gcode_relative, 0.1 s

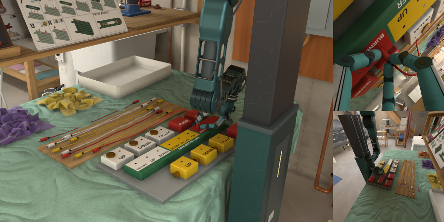R 209 -136 870, 67 32 -67, 62 25 74, 13, tips 0 -23 153, 9 5 149, -9 5 149. Base. Camera -490 1075 1549, 53 -74 -42, -81 -59 2

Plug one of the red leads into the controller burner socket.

G91 G1 X-0.4 Y-0.1 Z2.9 A0.0 B0.0 C0.0 S0.0
